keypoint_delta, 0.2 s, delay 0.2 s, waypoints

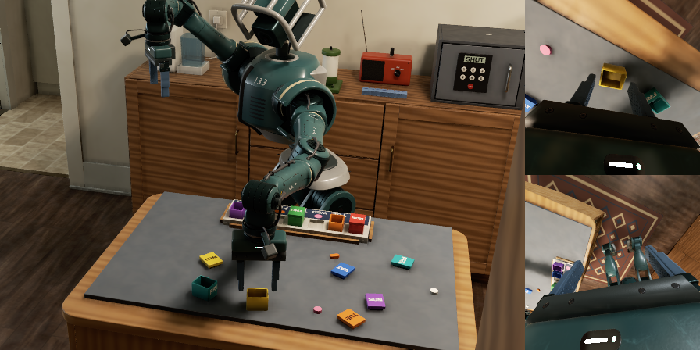R -272 609 1863, 0 100 0, -38 0 92, 110. L 12 837 1236, 0 100 1, -100 0 -2, 59. Base. Camera 905, 1 43 90, 100 -3 0

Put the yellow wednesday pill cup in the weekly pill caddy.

R500500500 L500526499501501500501501500 B500500500
